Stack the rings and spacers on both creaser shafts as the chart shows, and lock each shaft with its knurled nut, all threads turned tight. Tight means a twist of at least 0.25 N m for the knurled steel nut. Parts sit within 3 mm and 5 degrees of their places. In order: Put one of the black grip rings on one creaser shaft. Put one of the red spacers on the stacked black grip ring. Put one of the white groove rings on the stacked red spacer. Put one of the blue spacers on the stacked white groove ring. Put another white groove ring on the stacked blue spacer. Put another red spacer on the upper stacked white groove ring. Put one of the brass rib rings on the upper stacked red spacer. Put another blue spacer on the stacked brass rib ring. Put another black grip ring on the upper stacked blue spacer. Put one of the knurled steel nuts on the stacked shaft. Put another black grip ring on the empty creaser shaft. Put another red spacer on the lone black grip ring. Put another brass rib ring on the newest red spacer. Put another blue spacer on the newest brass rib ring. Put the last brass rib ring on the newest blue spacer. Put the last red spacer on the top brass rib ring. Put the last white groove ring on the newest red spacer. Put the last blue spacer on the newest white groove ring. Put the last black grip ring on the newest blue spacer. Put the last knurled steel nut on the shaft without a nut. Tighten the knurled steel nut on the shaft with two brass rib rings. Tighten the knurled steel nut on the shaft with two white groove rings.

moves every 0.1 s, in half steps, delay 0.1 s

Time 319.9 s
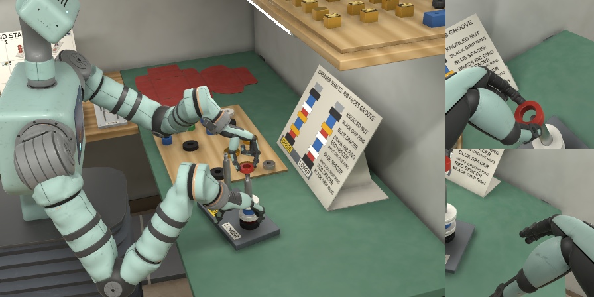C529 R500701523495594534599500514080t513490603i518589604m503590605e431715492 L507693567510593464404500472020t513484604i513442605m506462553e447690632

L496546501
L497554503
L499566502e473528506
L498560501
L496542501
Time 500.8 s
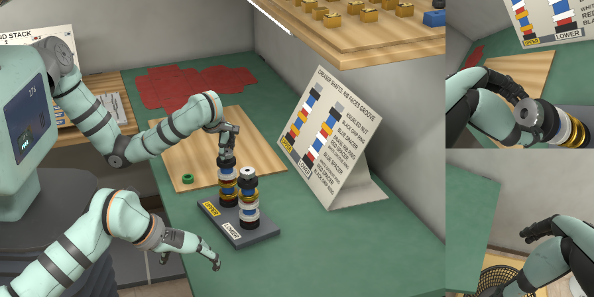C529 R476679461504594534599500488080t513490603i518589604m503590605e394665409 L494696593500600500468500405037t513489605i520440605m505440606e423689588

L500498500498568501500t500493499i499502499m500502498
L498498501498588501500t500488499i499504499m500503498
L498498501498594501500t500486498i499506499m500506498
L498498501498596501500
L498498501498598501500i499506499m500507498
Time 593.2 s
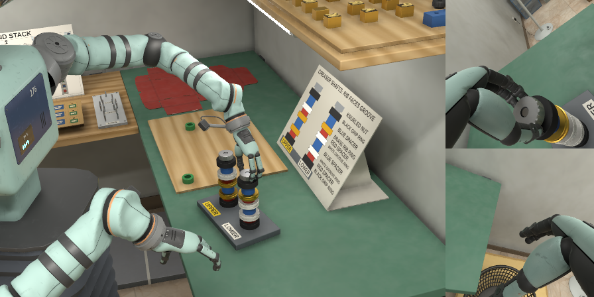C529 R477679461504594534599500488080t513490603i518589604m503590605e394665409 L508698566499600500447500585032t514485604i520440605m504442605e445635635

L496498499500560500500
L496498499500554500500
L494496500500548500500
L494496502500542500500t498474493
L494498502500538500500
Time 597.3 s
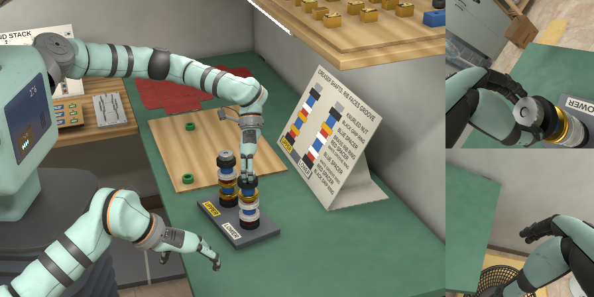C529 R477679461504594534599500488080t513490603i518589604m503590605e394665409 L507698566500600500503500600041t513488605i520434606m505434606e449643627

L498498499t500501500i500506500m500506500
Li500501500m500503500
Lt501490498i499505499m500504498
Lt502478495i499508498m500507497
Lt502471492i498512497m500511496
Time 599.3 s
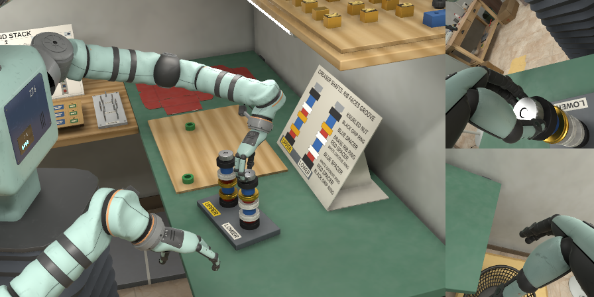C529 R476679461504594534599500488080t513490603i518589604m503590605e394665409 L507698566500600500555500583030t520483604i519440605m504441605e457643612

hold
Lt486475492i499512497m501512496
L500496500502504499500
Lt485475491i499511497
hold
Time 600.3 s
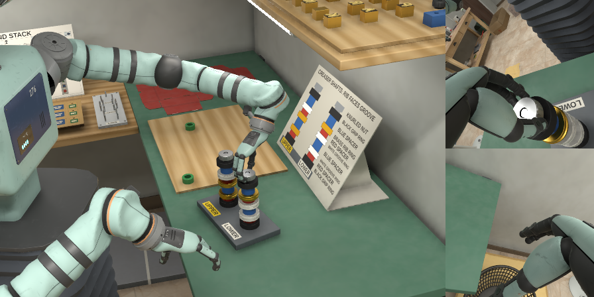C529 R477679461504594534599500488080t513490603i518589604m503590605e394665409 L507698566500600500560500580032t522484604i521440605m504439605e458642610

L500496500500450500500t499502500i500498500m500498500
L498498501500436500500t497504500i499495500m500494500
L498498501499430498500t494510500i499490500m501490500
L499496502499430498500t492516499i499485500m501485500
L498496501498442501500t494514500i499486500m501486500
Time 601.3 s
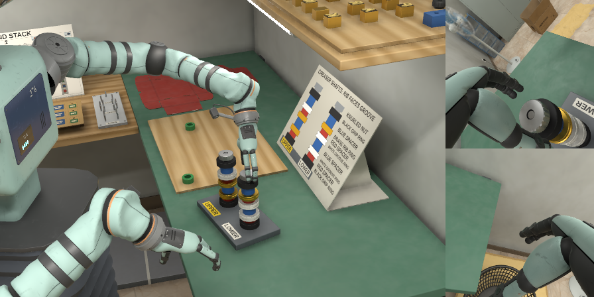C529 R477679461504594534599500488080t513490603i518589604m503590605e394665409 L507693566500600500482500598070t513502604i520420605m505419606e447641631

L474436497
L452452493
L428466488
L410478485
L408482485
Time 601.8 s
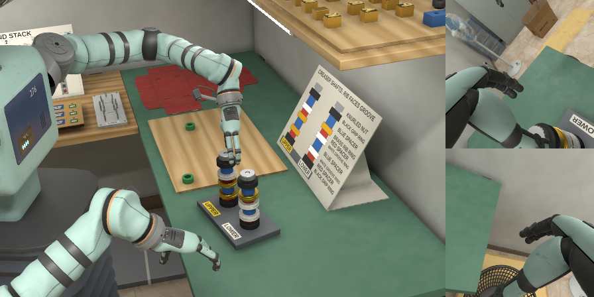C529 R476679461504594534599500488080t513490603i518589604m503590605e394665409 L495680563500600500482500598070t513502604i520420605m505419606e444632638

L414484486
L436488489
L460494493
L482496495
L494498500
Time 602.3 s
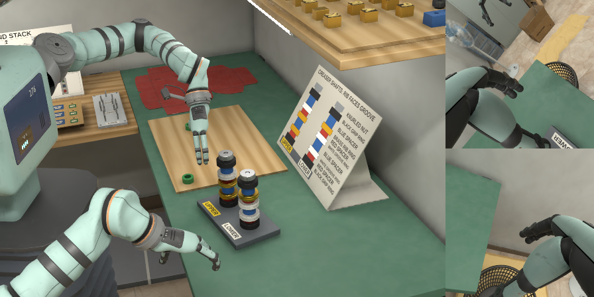C529 R476679461504594534599500488080t513490603i518589604m503590605e394665409 L478677560500600500482500598070t513502604i520420605m505419606e437628645

hold
hold
hold
hold
hold
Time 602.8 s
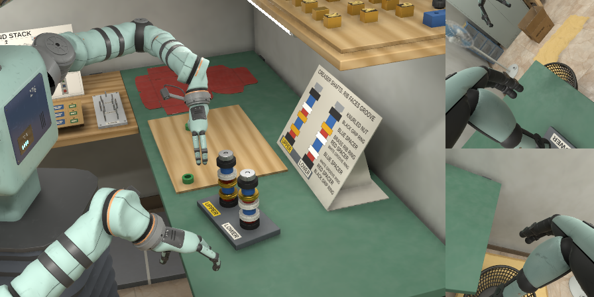C529 R476679461504594534599500488080t513490603i518589604m503590605e394665409 L478677560500600500482500598070t513502604i520420605m505419606e437628645

hold
hold
hold
hold
hold
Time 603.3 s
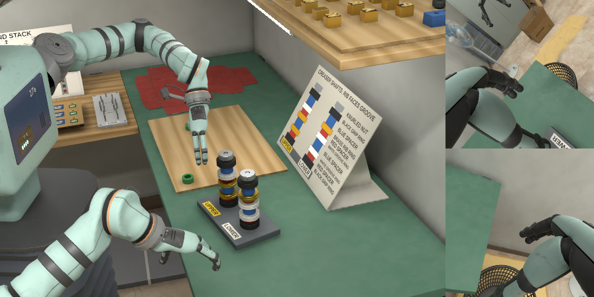C529 R476679461504594534599500488080t513490603i518589604m503590605e394665409 L478677560500600500482500598070t513502604i520420605m505419606e437628645

done
